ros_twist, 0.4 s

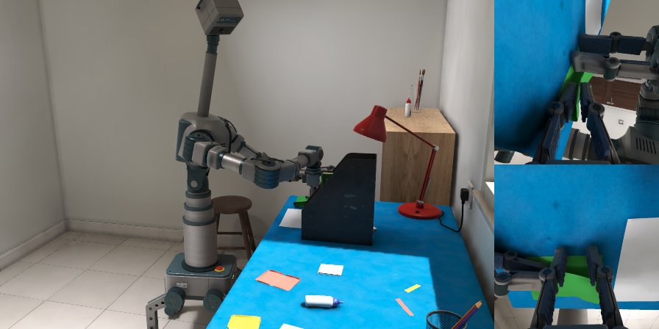R 543 -103 16, 0 2 -100, -11 -99 -2, 26. L 527 -45 15, -48 -83 -28, -15 -24 96, 9. Base. Camera 538 -2070 693, -14 96 -25, 99 14 -2

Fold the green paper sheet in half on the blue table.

right_twist: {linear: {x: 0.002, y: 0.001, z: -0.006}, angular: {x: 0.00, y: 0.00, z: 0.00}}
right_gripper: {position: 0.026}
left_twist: {linear: {x: 0.000, y: -0.002, z: 0.014}, angular: {x: 0.00, y: 0.01, z: 0.00}}
left_gripper: {position: 0.004}
cmd_vel: {linear: {x: 0.000, y: 0.000}, angular: {z: 0.000}}
